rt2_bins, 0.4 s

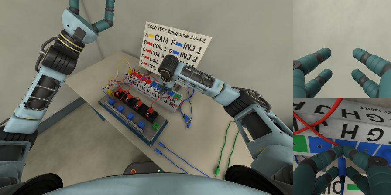R 544 -138 962, 36 -16 -92, 49 87 4, 0, tips 19 -4 132, 19 6 132, -19 12 131, -19 -12 131. L 506 104 1362, 44 -67 60, 16 -60 -78, 30, tips 19 23 131, 19 -24 131, -19 -24 131, -19 23 131. Base. Head -2 52. Camera 129 -2 1399, 61 -2 -79, -4 -100 0

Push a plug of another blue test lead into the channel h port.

0 126 133 124 128 128 128 255 128 128 128 128 128 128 128 128 128 128 128 128 128 128 128 128 128 128 185 128 128 128 128 128 128 128 128 128 128 128 128 128 128 128 128 128
